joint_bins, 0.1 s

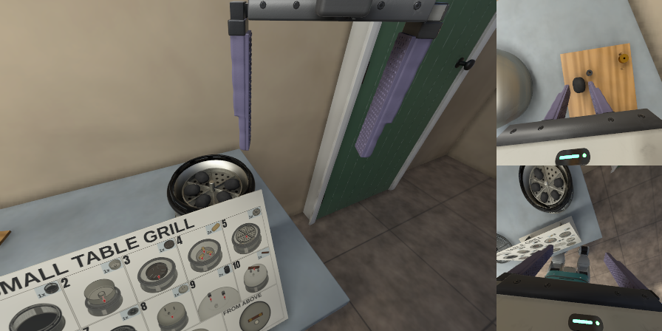R joints 138 16 -99 86 -45 98 -110, 371 -36 418, 0 0 -100, 0 -100 0, 128. L joints 68 87 -86 36 91 -69 56, 236 862 79, -7 26 -96, 97 24 0, 46. Torso joints 333. Base. Camera 155 9 552, 77 8 -63, 10 -99 0

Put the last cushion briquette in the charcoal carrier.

128 128 128 128 128 128 128 255 127 128 128 126 129 128 127 93 128 128 128 128
